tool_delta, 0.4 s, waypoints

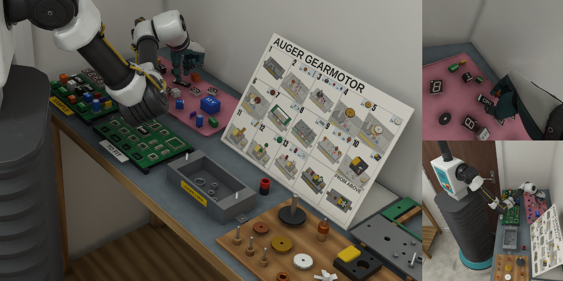R -17 1000 1718, 0 100 0, 46 0 89, 13, tips 15 27 125, 15 67 126, 7 44 74, -9 40 66, -21 39 60. Base. Camera 1039, 4 58 81, 100 -6 0

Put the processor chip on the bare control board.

R499499522500500500499t500500500i500500500m500500500r500500499l500500500 B500500500
